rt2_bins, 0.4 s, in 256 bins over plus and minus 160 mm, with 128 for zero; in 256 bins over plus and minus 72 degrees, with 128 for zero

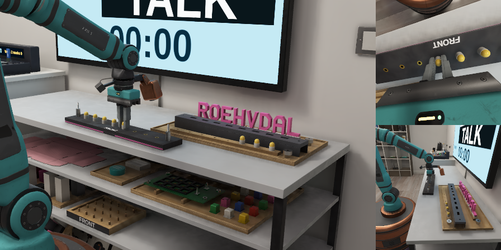R 416 200 36, 0 0 -100, -44 90 0, 15. Base. Camera 14 -1197 416, 40 88 -25, 91 -41 3

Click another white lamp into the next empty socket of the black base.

0 128 128 128 128 128 128 177 128 128 128
